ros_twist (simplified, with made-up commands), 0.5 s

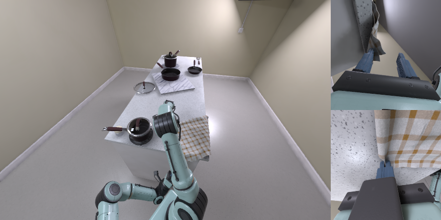R 370 -439 920, 5 21 -98, -96 27 0, 3. L 117 -305 896, -5 -83 55, -31 53 79, 59. Camera 10 -61 1624, 48 -54 -69, -75 -67 0

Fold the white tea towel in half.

right_twist: {linear: {x: 0.000, y: 0.000, z: 0.000}, angular: {x: 0.00, y: 0.00, z: 0.00}}
right_gripper: {position: 0.005}
left_twist: {linear: {x: 0.001, y: 0.002, z: -0.007}, angular: {x: -0.02, y: -0.01, z: 0.00}}
left_gripper: {position: 0.050}
